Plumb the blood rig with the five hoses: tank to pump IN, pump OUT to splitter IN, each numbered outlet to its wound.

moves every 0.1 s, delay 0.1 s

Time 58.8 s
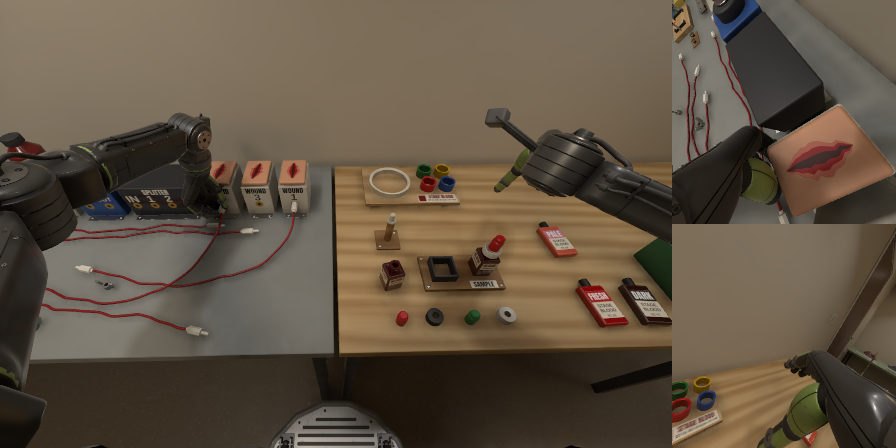C550 R593589363509588547575463555096t515488623i521606624m504606625r487607622l472604602e626564275 L426634379543590504590456509008t511461623i520439626m504438627r486444623l473446609e408561307 E500550

L502497504505506499500
L501497501505507499500
L501497498504506500500
L502497498503504500500
hold
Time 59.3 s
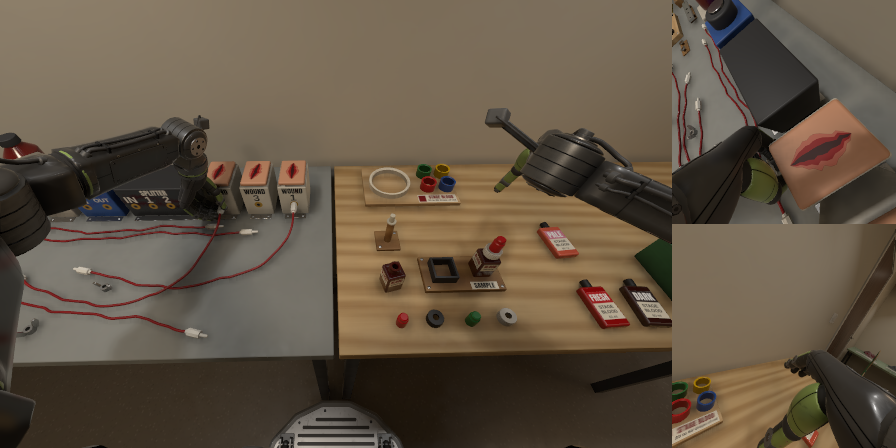C550 R593589362509588546575463555096t515488623i521606624m504606625r487607622l472604602e626564273 L425633376544590506590456498008t514462623i520439626m504439627r487446622l473446609e402559302 E500550

hold
hold
L500498498500500500500
hold
hold
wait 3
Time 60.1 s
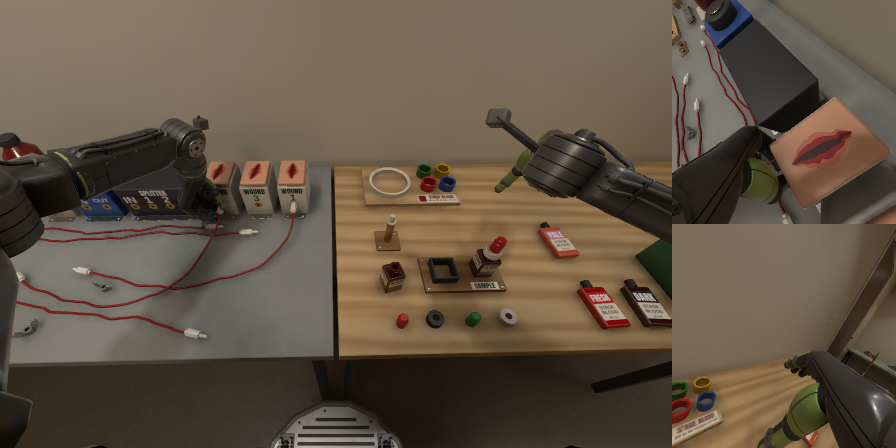C550 R593589361509588546575463555096t515488623i521606624m504606625r487607622l472604602e626564272 L425633376544590506590456497008t515462623i521439626m504439627r487447622l473446609e401559301 E500550

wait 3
L500498498t506463480i499525489m501515493r501505498l500499500
L501497499t502482492i500513494m500506496r501497499l499493500
L501497499500500499500t500504499i500499498m500497498r500489500l498488500
Lt500511501i500495499m499495499r500488499l500488500
Lt500513501m500495499r500489500l501491500
Li500497500r500495500
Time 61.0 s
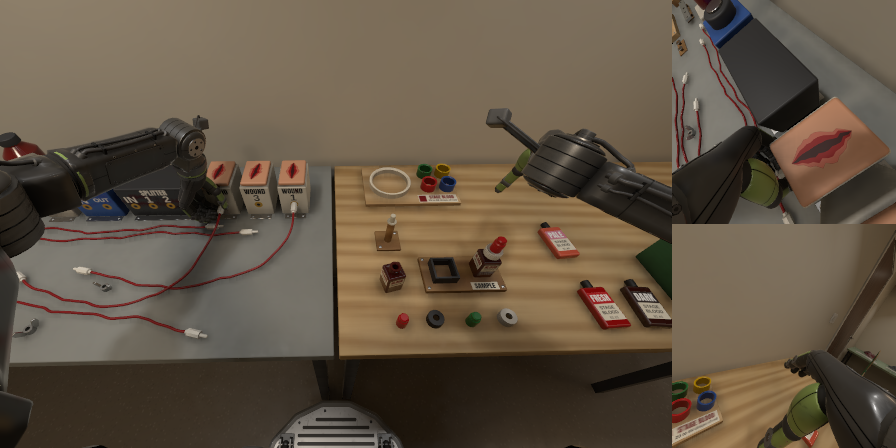C550 R593589361509588546575463555096t515488623i521606624m504606625r487607622l472604602e626564272 L426633376545589506589455497018t515468623i521435625m504435625r487436621l472434609e401559301 E500550

Lt500503501m500499500
Ll500499500
Lm500501500
L499499499t500499500
L498496498
L496493496
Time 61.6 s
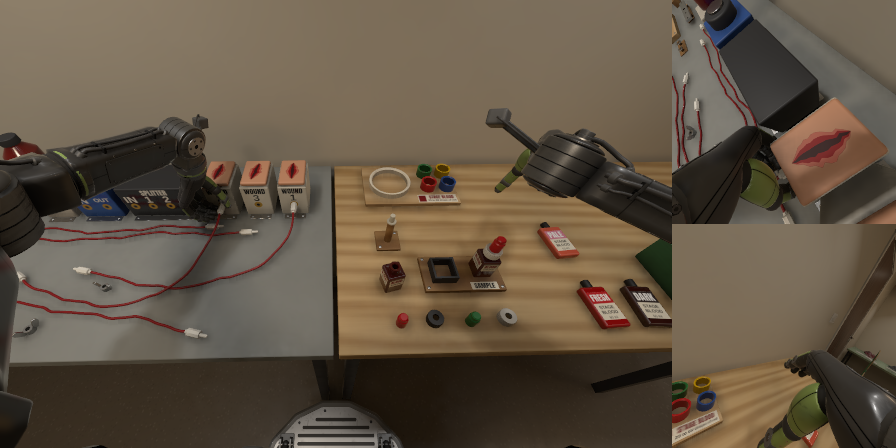C550 R593589362509588546575463555096t515488623i521606624m504606625r487607622l472604602e626564272 L426633376545589506590456497025t515473625i521433625m504433625r487433622l472431609e401559301 E500550

L494485491i500501500
L492477486501501501500
L492469480502502503500
L492465475503503505500
L493462471504505506500
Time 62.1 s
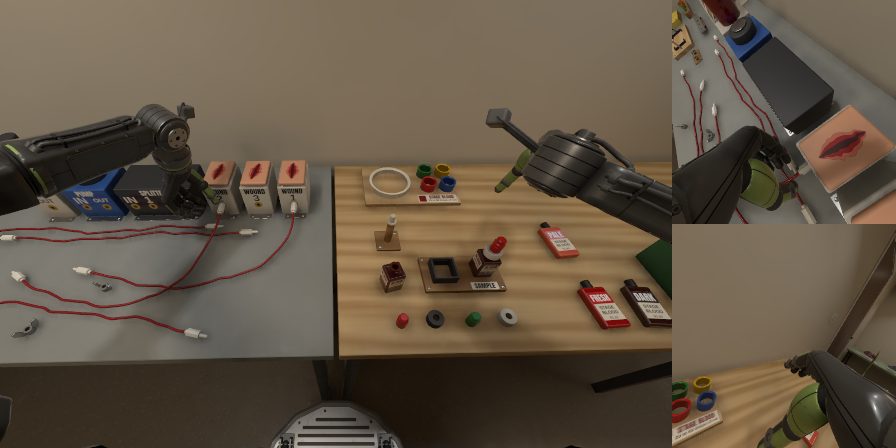C550 R593589362509588546575463555096t515488623i521606624m504606625r487607622l472604602e626564272 L422621369542591507591459495024t515473625i521434625m504434625r487433622l472431609e394554296 E500550

L494462469505507508500e478480475
L494462467506508509500
L494462467507507509500
L495466469506506508500
L495470473504506507500
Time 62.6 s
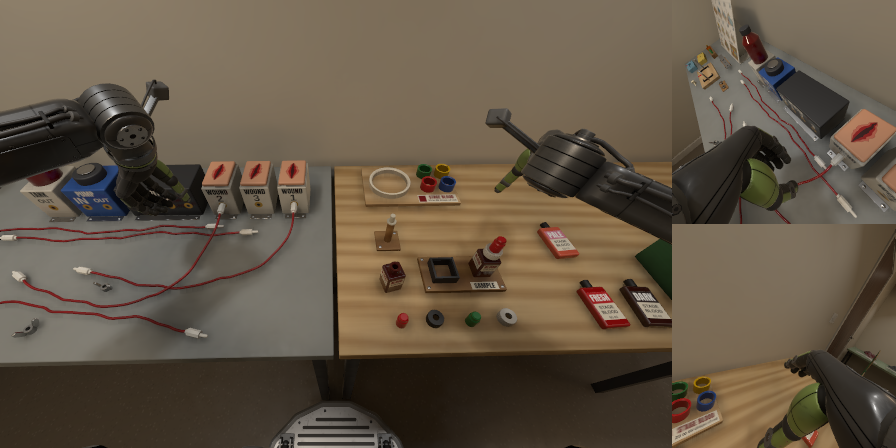C550 R593589362509588546575463555096t515488623i521606624m504606625r487607622l472604602e626564273 L418601353528595515595475479024t515473625i521434625m504434625r487433622l472431609e381545281 E500550

L496477480503504505500
L498486487501502503500
L499493493500501501500
hold
hold
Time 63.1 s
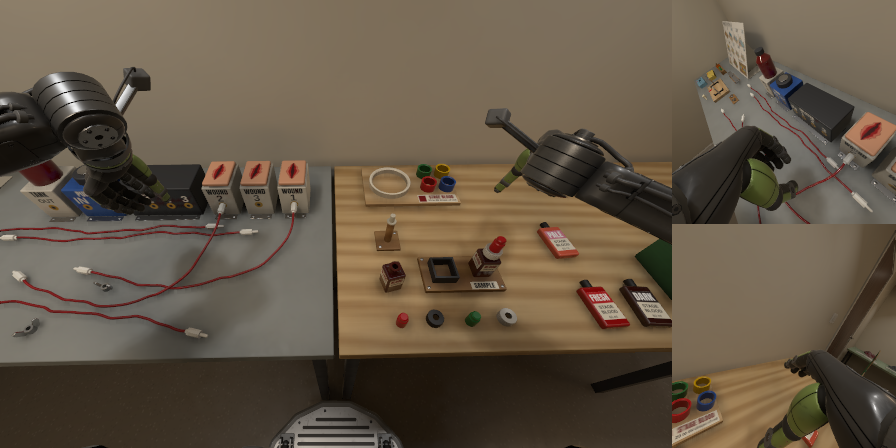C550 R593589362509588546575463555096t515488623i521606624m504606625r487607622l472604602e626564273 L416592345522596517595483474024t515473625i521434625m504434625r487433622l472431609e377543274 E500550

hold
hold
hold
L501499499
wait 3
L501500500500502501500
L503502501500504501500
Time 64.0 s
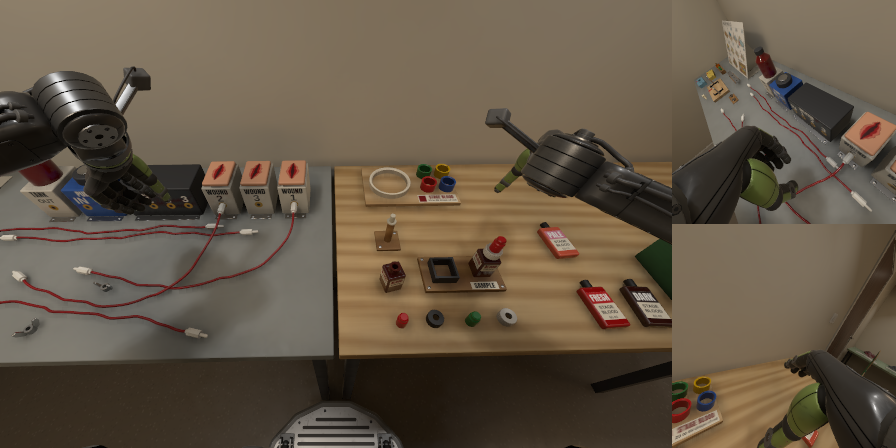C550 R593589362509588546575463555096t515488623i521606624m504606625r487607622l472604602e626564273 L416592345522596517595482474024t515473625i521434625m504434625r487433622l472431609e377543274 E500550

L506505503501507501500
L509508505501511502500
L511510507501514503500e504498506
L513512509501516503500e504501507
L514512509501517503500e504502507
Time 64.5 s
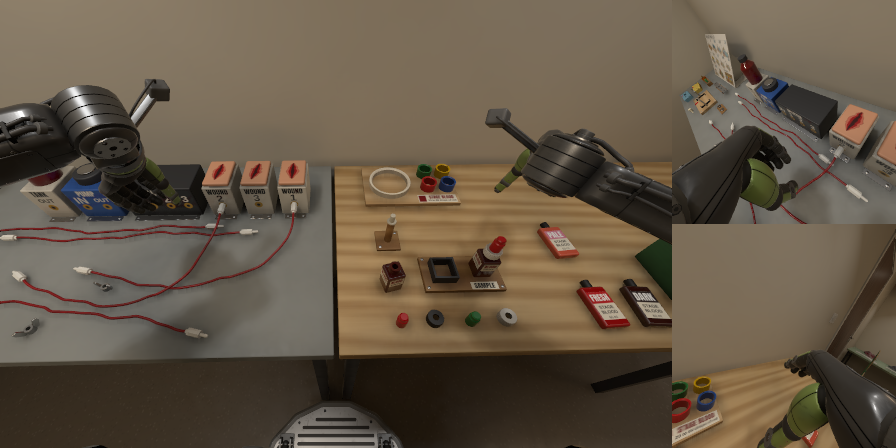C550 R593589362509588546575463555096t515488623i521606624m504606625r487607622l472604602e626564273 L420596348522597514590486458024t515473625i521434625m504434625r487433622l472431609e378543276 E500550

L513513509501517503500
L513512509501518503500
L514513509501518503500
L514513509502517503500
L513512509502517503500
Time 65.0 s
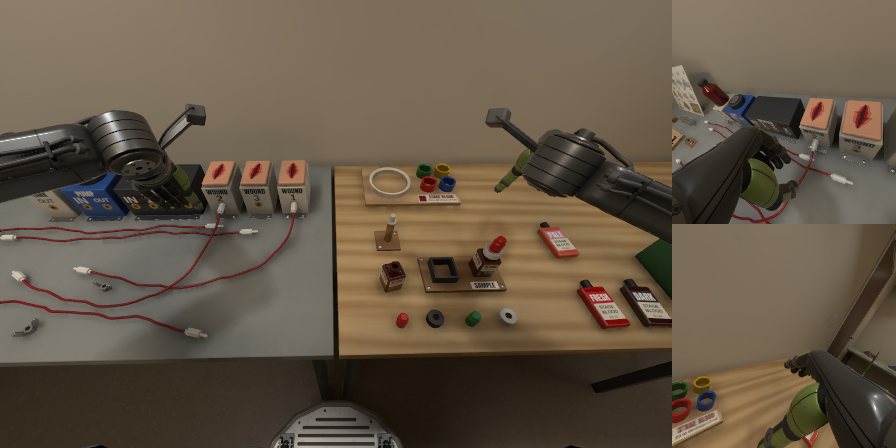C550 R593589362509588546575463555096t515488623i521606624m504606625r487607622l472604602e626564273 L428604353519598507571491431024t515473625i521434625m504434625r487433622l472431609e380545279 E500550

L513513509501517503500
L513513509501517503500
L514514509501517503500
L513514509501518503500
L511514508501517503500e505502507
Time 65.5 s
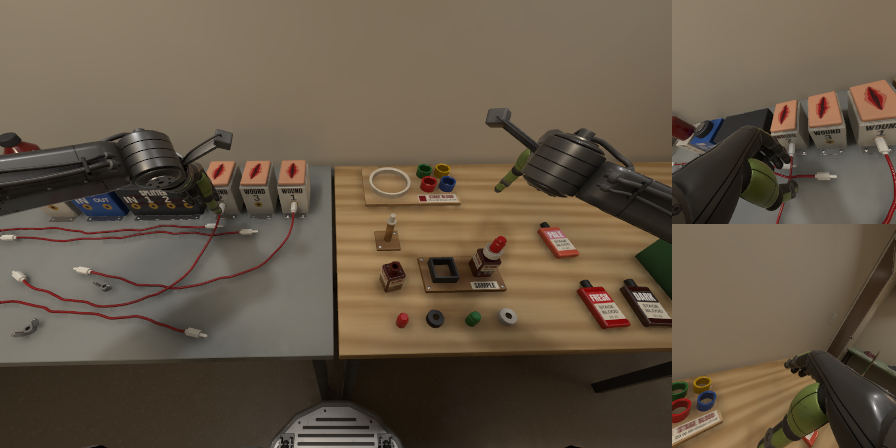C550 R593589362509588546575463555096t515488623i521606624m504606625r487607622l472604602e626564273 L435612359515599503546496411024t515473625i521434625m504434625r487433622l472431609e383548283 E500550

L511515507502517503500
L510516506501517503500
L509517505501516502500
L508516506501513502500
L507514505501510502500
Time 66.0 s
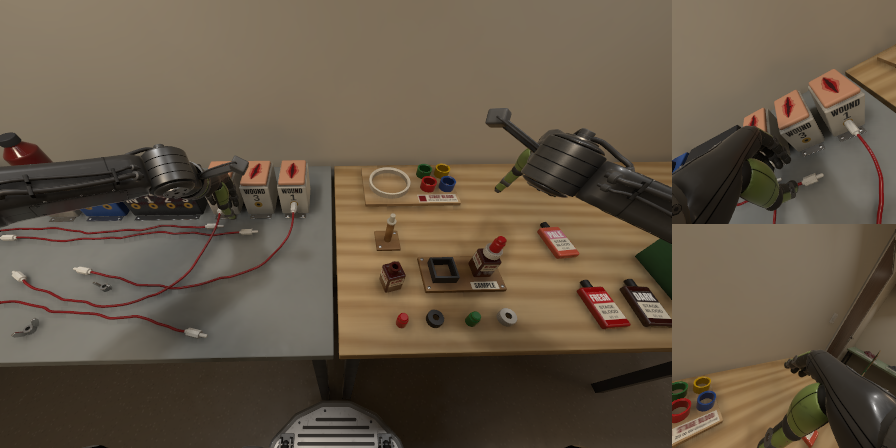C550 R593589362509588546575463555096t515488623i521606624m504606625r487607622l472604602e626564273 L441621363510600501515499401024t515473625i521434625m504434625r487433622l472431609e385550287 E500550

L505510503501507501500
L503507501
L501502500500501500500
hold
hold
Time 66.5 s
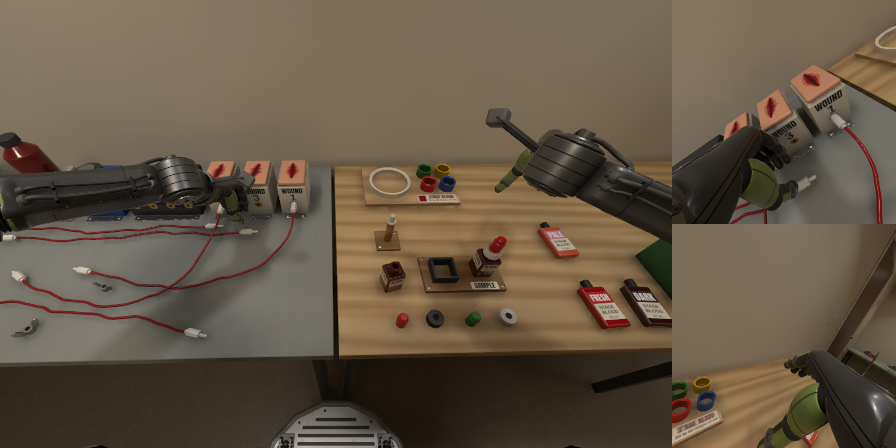C550 R593589362509588546575463555096t515488623i521606624m504606625r487607622l472604602e626564273 L443627365508600500503500400024t515473625i521434625m504434625r487433622l472431609e387553289 E500550

L500499499
L500500499
L500504498
L499508498
L498515497e502506502
L498521496500501500500e502507502
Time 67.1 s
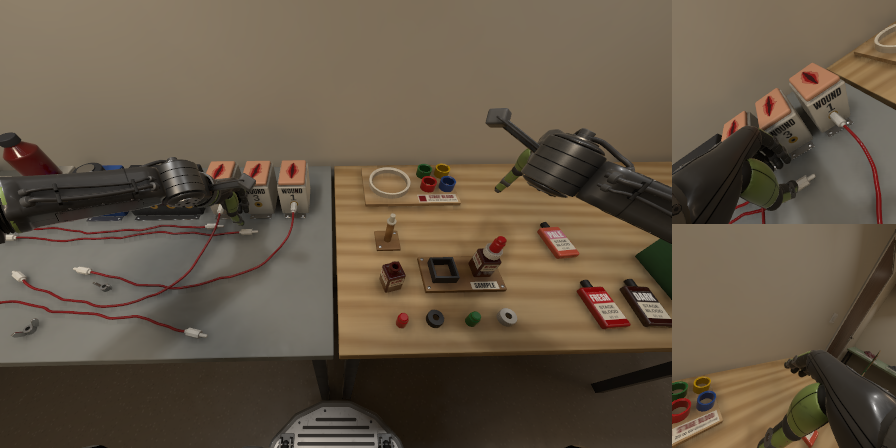C550 R593589362509588546575463555096t515488623i521606624m504606625r487607622l472604602e626564273 L443629365508600500503500400024t515473625i521434625m504434625r487433622l472431609e387554290 E500550

L498522496
L499519497
L499512499
L500507499
L500502499
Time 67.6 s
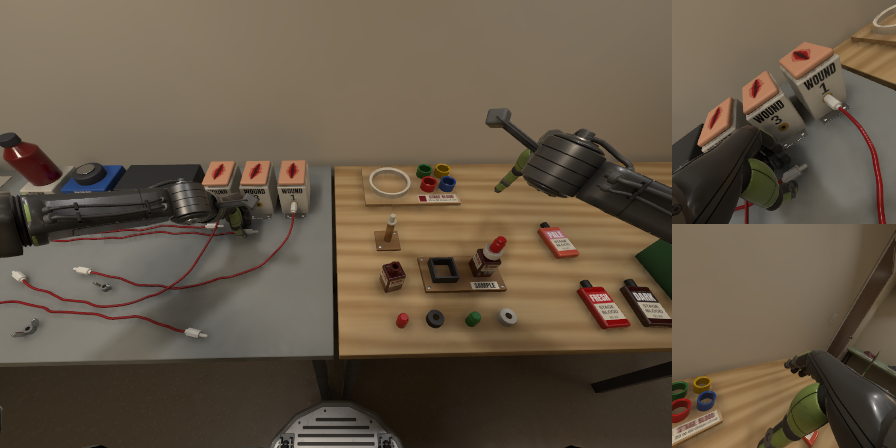C550 R593589362509588546575463555096t515488623i521606624m504606625r487607622l472604602e626564273 L442639364508600500502500400024t515473625i521434625m504434625r487433622l472431609e388558290 E500550

hold
hold
L499501499t500494500i500505500m500505500r500505500l500505500
L499503499
L500505499i500505500m500505500r500505500l500505500
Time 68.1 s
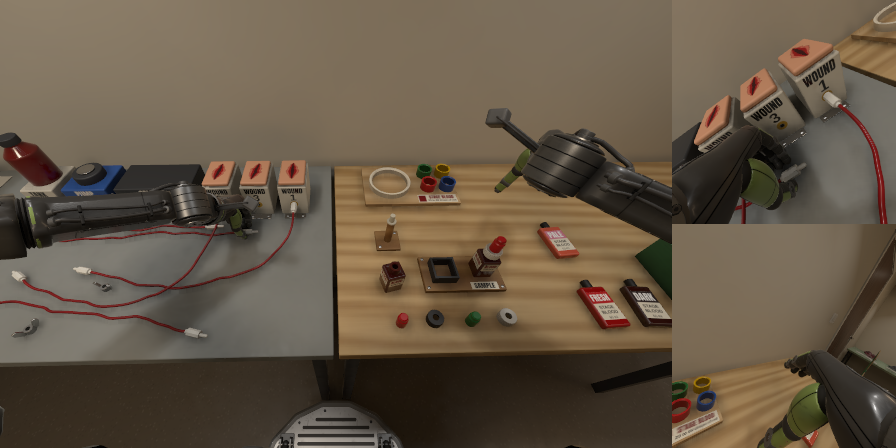C550 R593589362509588546575463555096t515488623i521606624m504606625r487607622l472604602e626564273 L442641364508600500502500400020t515471625i521436625m504436625r487435622l472434609e388559291 E500550

L500505499t500495500i500505500m500505500r500505500l500505500
L500504499t500495500i500505500m500504500r500505500l500505500
Lt500500499i500505500m500504501r500505500l500505500
Lt501491498i500504499m500501500r500505500l500504500
L499504497t502478492i499510496m500504498
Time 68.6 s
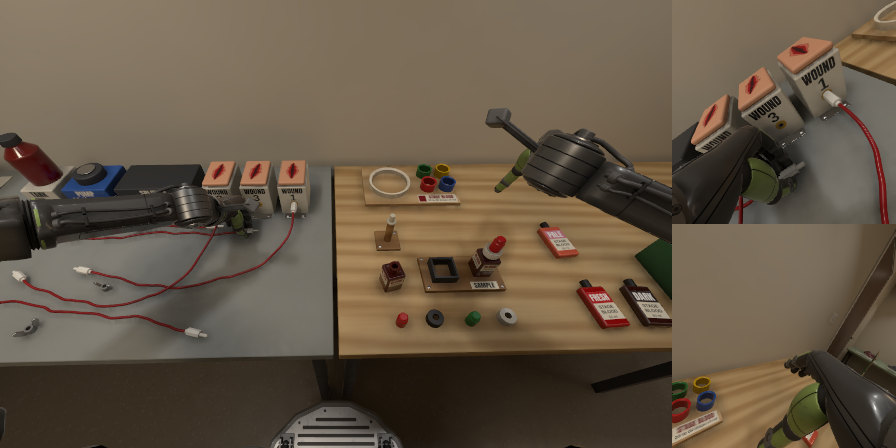C550 R593589362509588546575463555096t515488623i521606624m504606625r487607622l472604602e626564273 L442642365508600501503500400012t515468625i521441626m504441625r487443622l472441609e389560291 E500550

Lt504465484i499516492m500506496
Lt505463481i499518491m501508496
Li499520491m501510496r500501500l500502500
Lt504466483
hold
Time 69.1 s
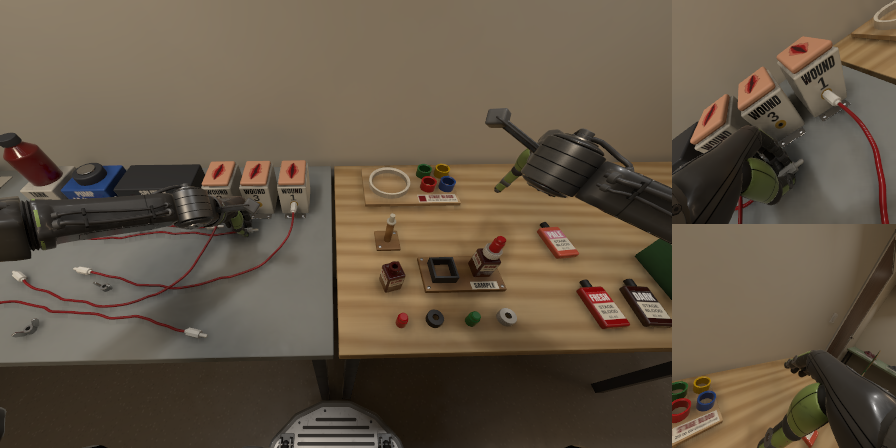C550 R593589362509588546575463555096t515488623i521606624m504606625r487607622l472604602e626564273 L442642365508600501502500400008t516463624i519439625m504440624r487445622l472444609e389560291 E500550

hold
L500499496
L500493494499498499500
L500485493499495498500
L500479492498492498500
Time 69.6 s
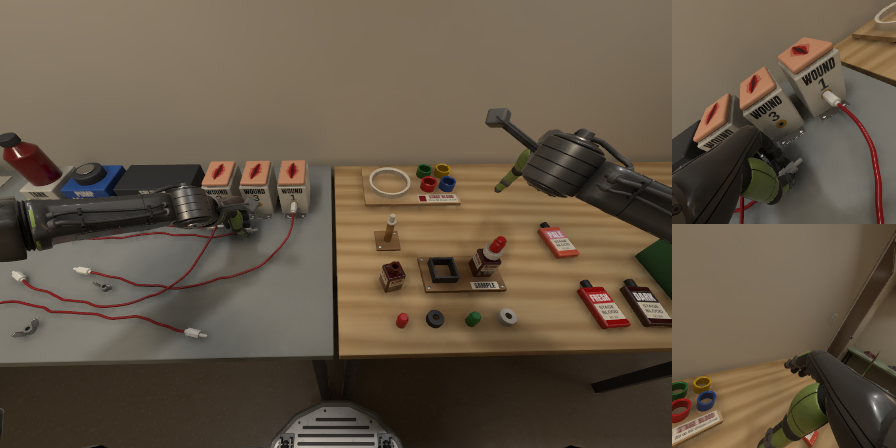C550 R593589362509588546575463555096t515488623i521606624m504606625r487607622l472604602e626564273 L443640363509600500505499400008t516463624i517439625m504440625r487446622l472445609e388560290 E500550

L500477490497488497500e497487498
L499478489496485496500
L496482487495483496500
L494488485495483496500
L492493482496483495500
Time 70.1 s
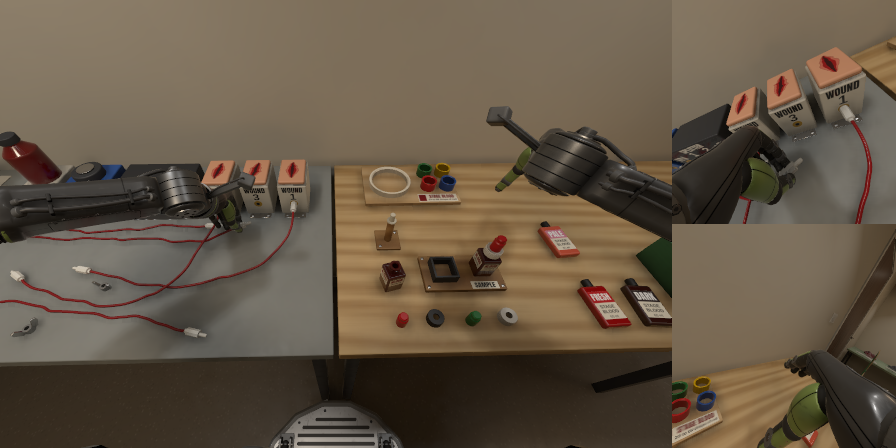C550 R593588362509588546575463555096t515488623i521606624m504606625r487607622l472604602e626564273 L442629357516599497530492405008t516463624i517439625m504440625r487446622l472445609e386554288 E500550

L490496479496483495500
L490497478495482496500
L490497478495483496500
L490498478495483496500
L491498479495483495500
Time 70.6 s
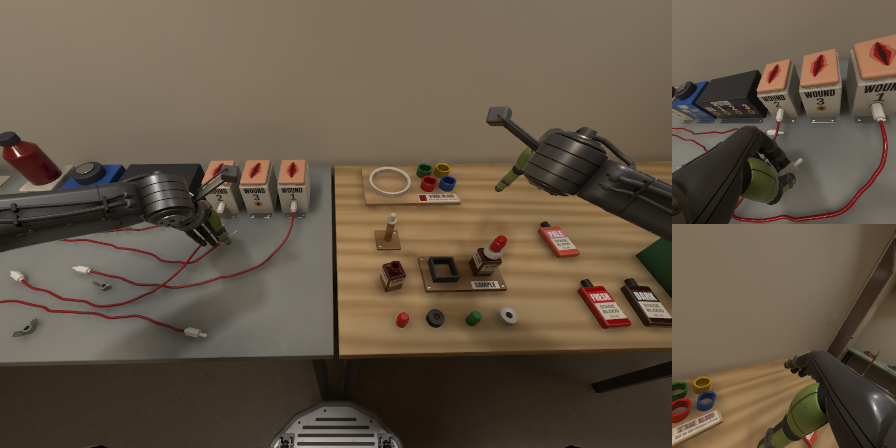C550 R593588362509588546575463555096t515488623i521606624m504606625r487607622l472604602e626564273 L437627346526597496558481421008t516463624i517439625m504440625r487446622l472445609e381554282 E500550

L495499482496483495500e497499495
L501500486496483496500e501497502
L508502491495483496500
L515504495495483496500
L518504501495483496500
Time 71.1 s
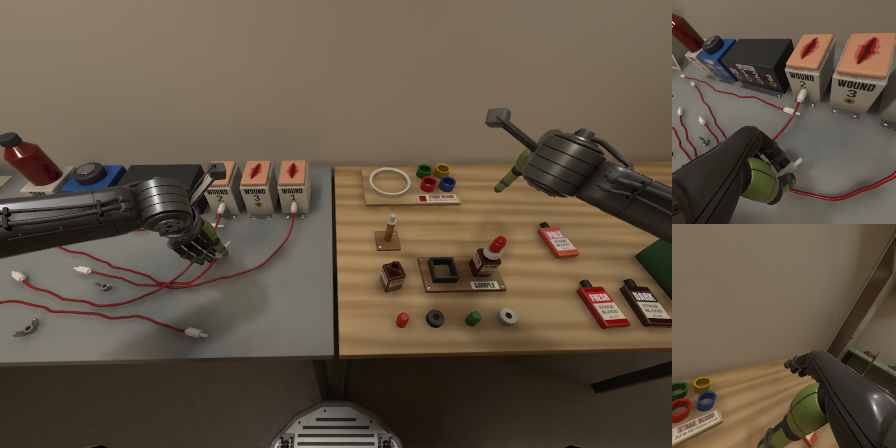C550 R593589362509588546575463555096t515488623i521606624m504606625r487607622l472604602e626564273 L438628339535594498578469446008t516463624i517439625m504440625r487446622l472445609e380555281 E500550

L519502505496483496500
L517501510496483495500
L515501513496484496500
L513500514496486496500
L511499514497489497500
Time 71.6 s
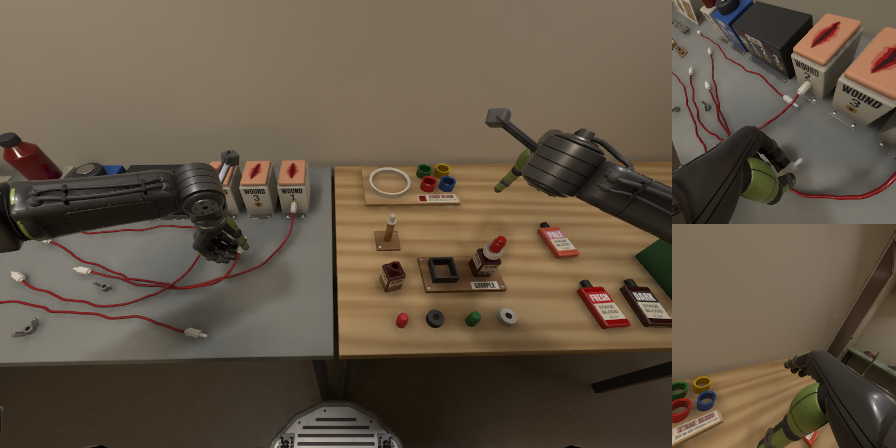C550 R593589362509588546575463555096t515488623i521606624m504606625r487607622l472604602e626564273 L448630344543590503588459475008t516463624i517439625m504440625r487446622l472445609e389557291 E500550

L508499511499493498500
L505499507500496499500
L502498503
hold
hold
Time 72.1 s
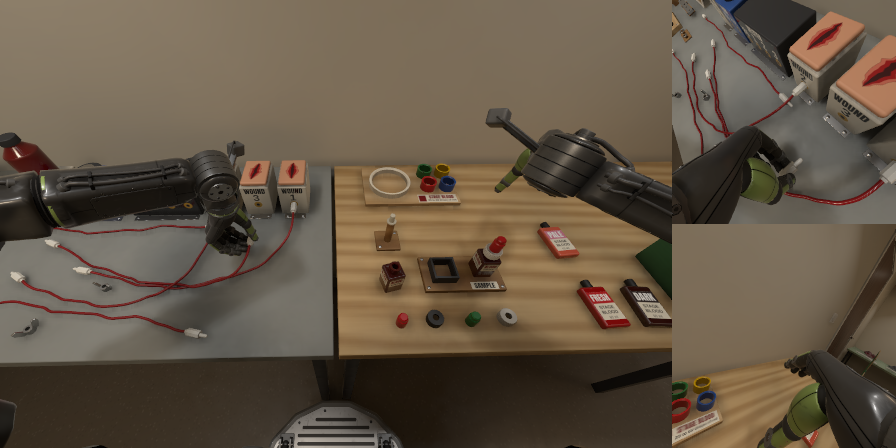C550 R593589362509588546575463555096t515488623i521606624m504606625r487607622l472604602e626564273 L451630349545589506589456485008t516463624i517439625m504440625r487446622l472445609e393558296 E500550

hold
hold
hold
L499500499
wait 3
L499500504
L498501510
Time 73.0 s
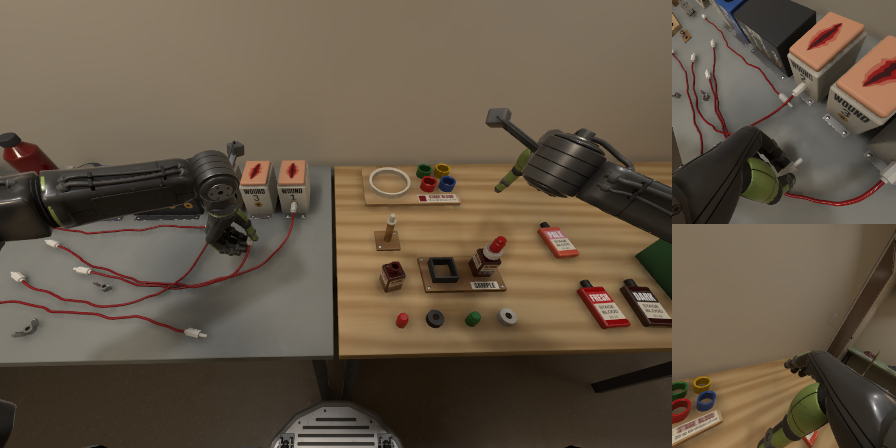C550 R593589362509588546575463555096t515488623i521606624m504606625r487607622l472604602e626564273 L451630349545589506589457485008t516463624i517439625m504440625r487446622l472445609e393558296 E500550

L498503518e511499509
L497504525500499500500
L497504529
L497505529
L498502526
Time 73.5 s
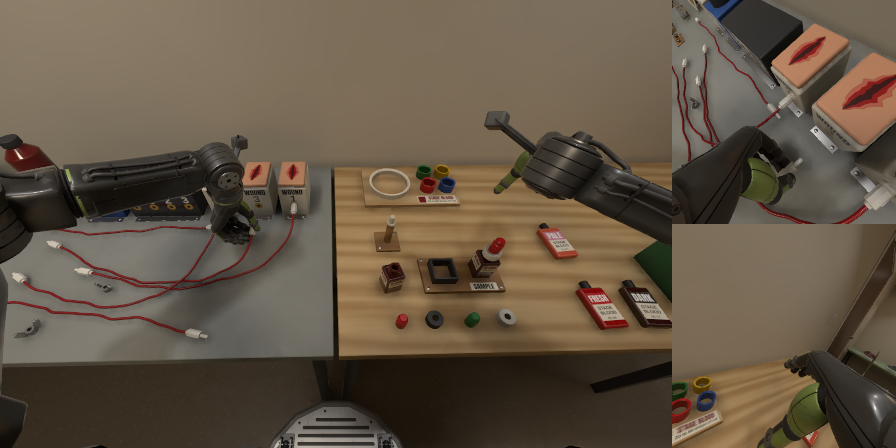C550 R593590362509588546575463555096t515488623i521606624m504606625r487607622l472604602e626565272 L450633360545589505589456486008t516463624i517439625m504440625r487446622l472445609e399560300 E500550

L498501521
L499499516
L500499512
L499499509
L499499507
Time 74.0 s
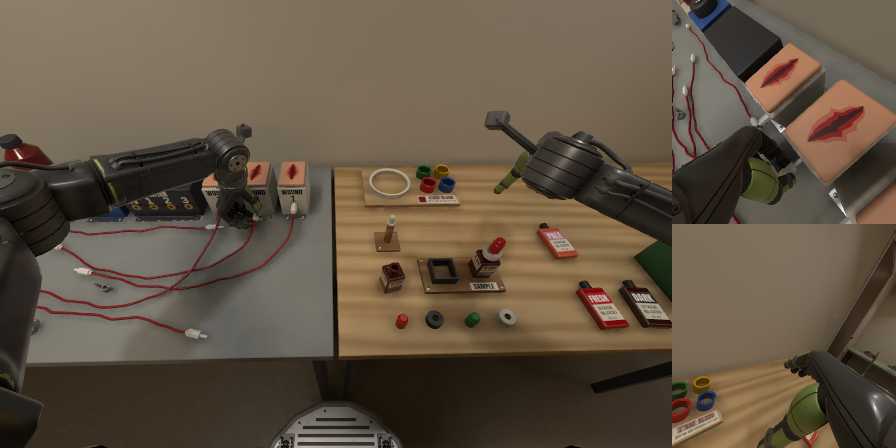C550 R593590362509588546575463555096t515488623i521606624m504606625r487607622l472604602e626565272 L449634371545589505589456486008t516463624i517439625m504440625r487446622l472445609e406562304 E500550

L499499505
L500499502
hold
hold
hold
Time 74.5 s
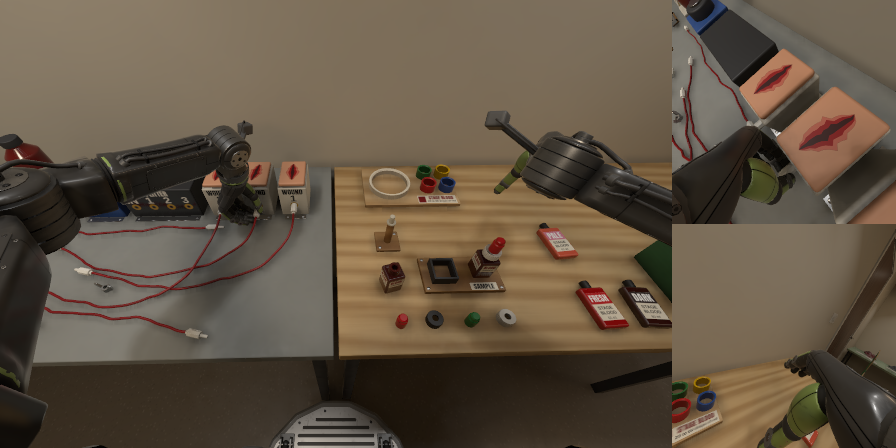C550 R593590362509588546575463555096t515488623i521606624m504606625r487607622l472604602e626565273 L449634374545589505589456486008t516463624i517439625m504440625r487446622l472445609e408562305 E500550

L500498502500498500500t506460477i503526489m501512495
L500498505499496500500t506459475i503527488
L501498506498496500500t506458475m501513494
L501498507499496499500i502528488r500501500
L501498509499496499500m500514494
L501498509499496500500
